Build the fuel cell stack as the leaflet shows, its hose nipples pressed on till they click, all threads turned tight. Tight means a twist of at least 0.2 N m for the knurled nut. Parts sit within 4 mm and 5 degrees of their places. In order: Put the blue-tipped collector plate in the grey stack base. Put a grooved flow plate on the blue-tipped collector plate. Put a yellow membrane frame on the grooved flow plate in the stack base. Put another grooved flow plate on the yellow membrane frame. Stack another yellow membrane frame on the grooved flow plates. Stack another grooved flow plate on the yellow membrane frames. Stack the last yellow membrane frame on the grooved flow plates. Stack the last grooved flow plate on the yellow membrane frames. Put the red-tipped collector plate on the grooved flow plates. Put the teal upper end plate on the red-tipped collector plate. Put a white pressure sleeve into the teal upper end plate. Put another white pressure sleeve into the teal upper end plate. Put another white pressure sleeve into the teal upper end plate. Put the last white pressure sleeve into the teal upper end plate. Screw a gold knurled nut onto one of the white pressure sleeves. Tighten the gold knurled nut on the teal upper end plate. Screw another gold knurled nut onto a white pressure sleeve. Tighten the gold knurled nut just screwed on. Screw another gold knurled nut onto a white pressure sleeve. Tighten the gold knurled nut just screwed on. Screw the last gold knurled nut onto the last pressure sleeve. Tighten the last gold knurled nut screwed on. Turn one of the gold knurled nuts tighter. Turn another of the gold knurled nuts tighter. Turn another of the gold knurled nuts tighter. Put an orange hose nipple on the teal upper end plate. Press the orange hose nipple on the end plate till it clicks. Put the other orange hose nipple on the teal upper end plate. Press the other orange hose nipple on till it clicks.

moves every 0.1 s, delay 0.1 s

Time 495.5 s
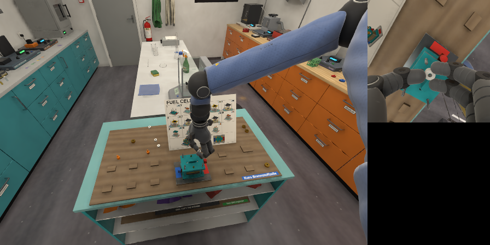C542 R519649363504600496568494427006t500484659i515512660m485511660e610513362 E496542

hold
hold
R500499503
R502500506e502500499
R502503507
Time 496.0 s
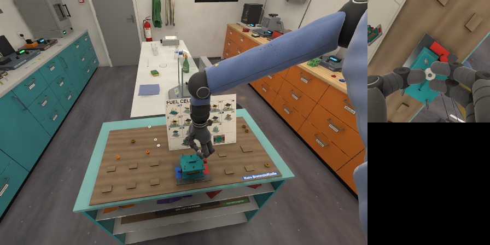C542 R519649364504600496568494427006t500484659i515512660m485511660e610513362 E496542

R501504505t500501500m500498499
R501505502
R500504500501500500500
R499504499
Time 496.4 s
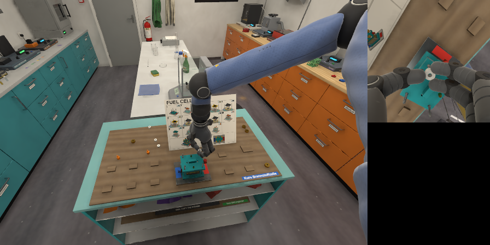C542 R520651367504600496568494427006t500483659i515512660m485511660e610514362 E496542

R499503498
hold
hold
R499499499
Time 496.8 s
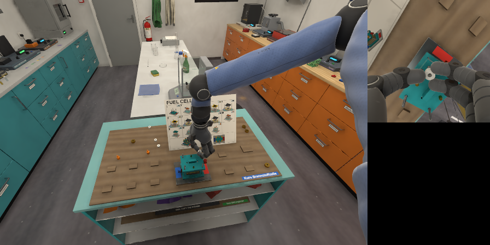C542 R520653367504600497568495427006t500483659i515512660m485511660e610515362 E496542

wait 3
R499503499
R499508499
R499512499
R499511499
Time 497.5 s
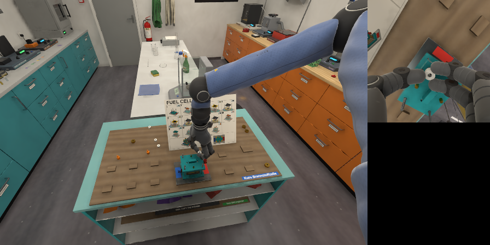C542 R520656366504600497568495427006t500483659i515512660m485511660e610517363 E496542

R499508499
R499504499
R499501499
hold
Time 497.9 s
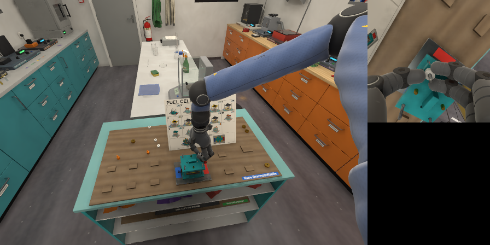C542 R520659367504600497568495427006t500483659i515512660m485511660e609520364 E496542

hold
Ri500499500m500499500
Rt500499500i500499500m500499500
Rt500498500i500502500m500502500
Rt500497500i500503500m500503500
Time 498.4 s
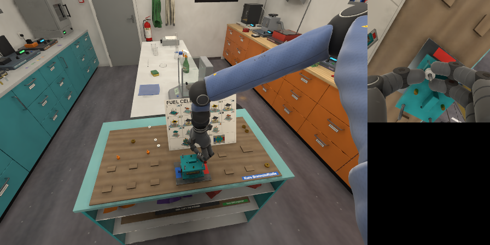C542 R520659367504600497568495427007t500483659i515512661m485511660e609520364 E496542

Rt500496500i500505500m500505500
Rt500493500i500509500m500510500
Ri500509500m500510500
Ri500506499
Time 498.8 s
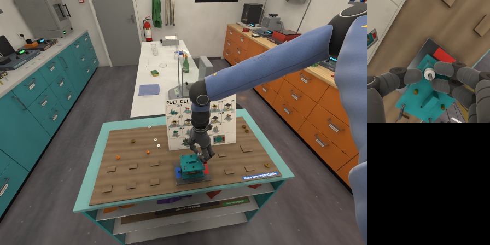C542 R520659367504600497568495427019t500477659i515519661m485518660e609520364 E496542

Rt500498500
hold
Rt500500499
Rt500501500
R499496498
R499489498
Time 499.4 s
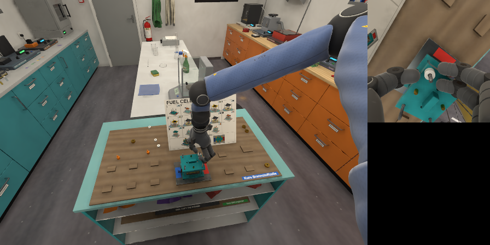C542 R520659367504600497568495427026t500475659i515523660m485523660e609520364 E496542

R496481500500501500500e499488497
R491473503500504500500e495484497
R479473508500507500500e487486501
R464480514500510500500e474493508
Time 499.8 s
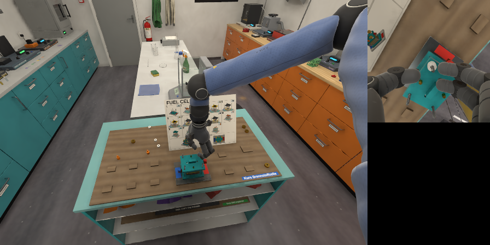C542 R517651368504600497565495425026t500475659i515523660m485523660e609515363 E496542

R452488519501513500500e464499513
R447495521501515501500e459505514
R447498521501517501500
R449499520501517501500
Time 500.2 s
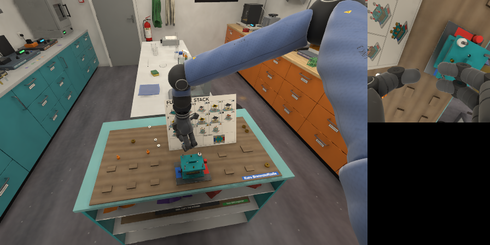C542 R498647375503600496549495413026t500475659i515523660m485523660e594513367 E496542

R449500520502517501500
R449503520502518501500
R448507520502518501500e456517510
R449513520502517501500e455518508
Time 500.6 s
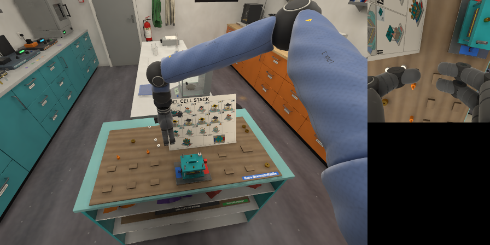C542 R476648384502600497525497403026t500475659i515523660m485523660e575518372 E496542

R453521519502517501500
R457528519502517501500
R471533519502516501500
R490538518502514501500
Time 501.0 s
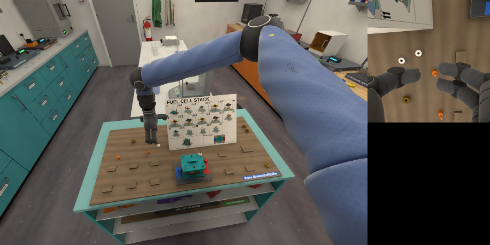C542 R457658392501600498500498400026t500475659i515523660m485523660e557527374 E496542

R507537515502512501500
R515532510502509501500e507522502
R514523506502505500500e509516502
R508515503e504511501
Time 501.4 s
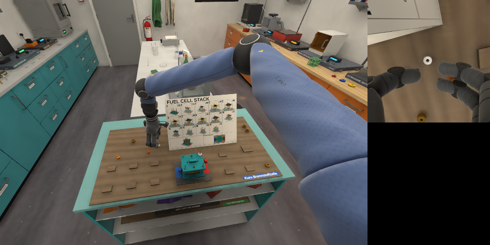C542 R459672398500600499484499401026t500475659i515523660m485523660e554539375 E496542

R504508501e503508501
Re500506500
R500498501
R500501499500500500500
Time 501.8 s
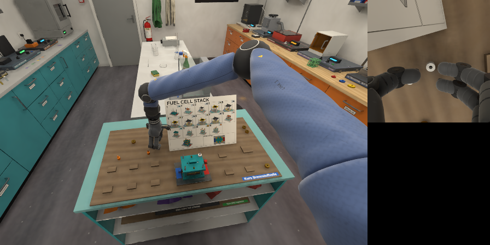C542 R461676399500600500484500401026t500475659i515523660m485523660e556542376 E496542

hold
hold
hold
R499499498
hold
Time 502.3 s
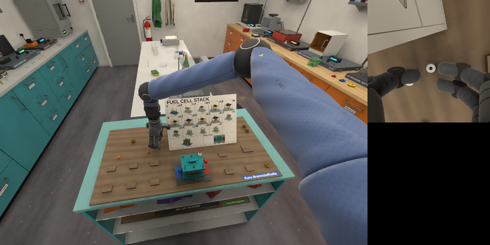C542 R461676399500600500484500401026t500475659i515523660m485523660e556542376 E496542

hold
hold
R500504498
R500508498
R500511498
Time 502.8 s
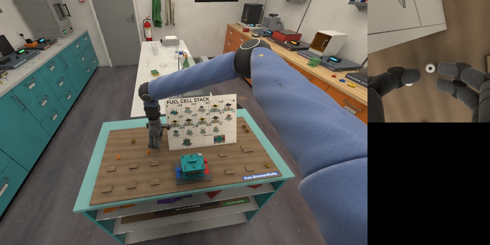C542 R461677399500600500484500401026t500475659i515523660m485523660e556542376 E496542

R499511499
R499511499
R499508499
hold
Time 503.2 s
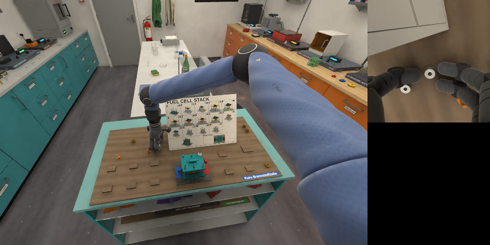C542 R461682399500600500484500401026t500475659i515523660m485523660e555546376 E496542

R499500499
hold
hold
Rt500504500i500496500m500496500
R499499499t500505500m500495500
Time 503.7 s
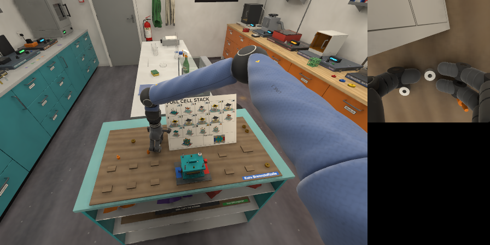C542 R461683399500600500484500401025t500475659i515523660m485523660e555547376 E496542

Ri500495500
Rt500504500i500495500m500495500
Ri500495500m500495500
Rt500503500i500495500m500495500
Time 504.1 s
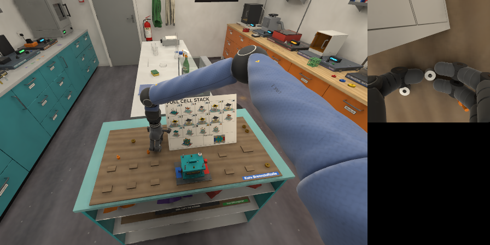C542 R461683399500600500484500401015t500481659i515517660m485518660e555547376 E496542

Rt500503500i500495500m500495500
Rt500504500i500495500m500495500
Ri500495500m500495500
Rt500499499i500501500m500495500
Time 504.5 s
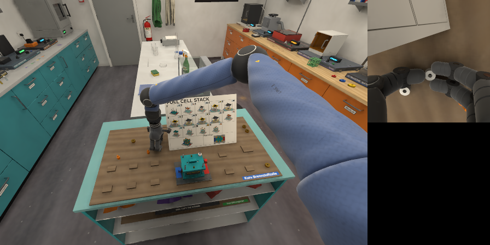C542 R461683399500600500484500401007t500483659i515512660m485512660e555547376 E496542

Rt500501498i500499499m500500499
Rt500502498
Rt500503499i500498499m500500499
hold
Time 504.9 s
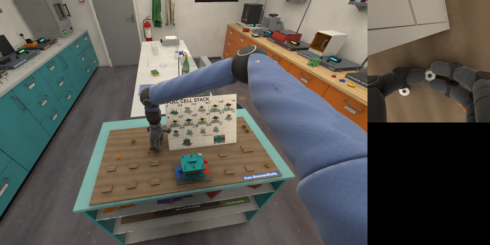C542 R461683399500600500484500401006t500483658i515512660m485512660e555547376 E496542

hold
R498495498
R497490496
R494483492500498500500
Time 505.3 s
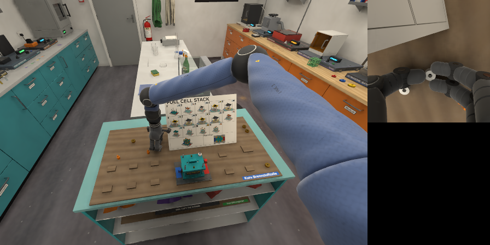C542 R461682398500600500484500401006t500484658i515512660m485512660e555547376 E496542

R491477488500495500500
R489470481500493500500
R491465474500491500500e498473498
R505466466500488500500e511473498
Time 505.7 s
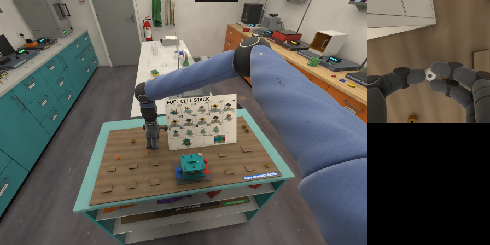C542 R458672392499600500491500400006t500484658i515512660m485512660e555541375 E496542

R520472460500485499500e523475497
R532478459499485499500
R535481459499485500500
R536482460499485500500
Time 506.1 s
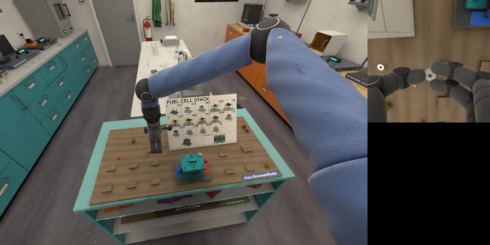C542 R468660377500600501512501401006t500484658i515512660m485512660e563529375 E496542

R536483459499485499500
R536483459499485499500e533483493
R536483459499485499500e534483492
R535484461499485499500e532484491
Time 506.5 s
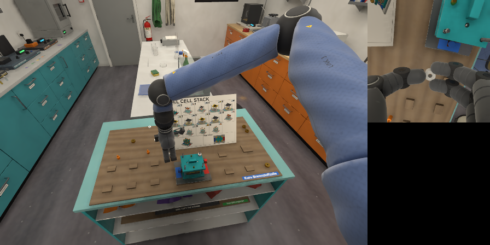C542 R483654360499600501534501406006t500484658i515512660m485512660e578522372 E496542

R533486463499485499500e530488491
R528489468499487499500e525491492
R522494475499489499500e519495494
R513501484499491499500
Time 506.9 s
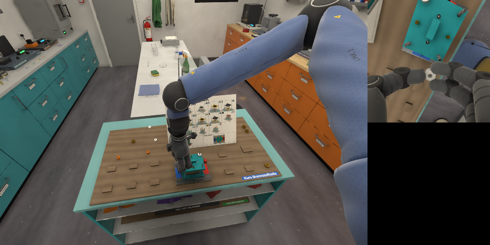C542 R496649347499600501552501414006t500484658i515512660m485512660e590516369 E496542

R505505492499494499500
R501504497499497499500
hold
R499499499
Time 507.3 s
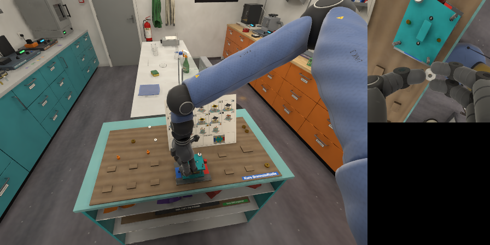C542 R499650344500600500558500419006t500484658i515512660m485512660e592516368 E496542

hold
R499499499
R502500502
R505501505
R505502506
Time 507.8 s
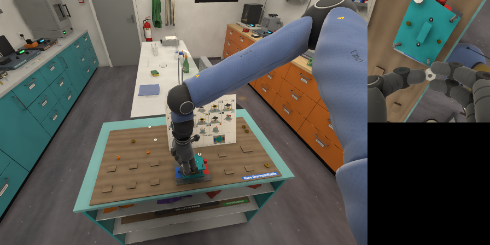C542 R500650345500600500558500419006t500484658i515512660m485512660e593516368 E496542

R504503505
R502504503
R500504500
R499504499
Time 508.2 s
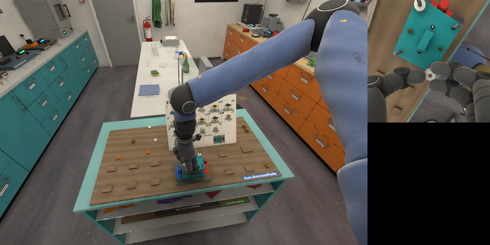C542 R502652347500600500558500419006t500484658i515512660m485512660e595518368 E496542

R499503499
hold
R499500499
hold
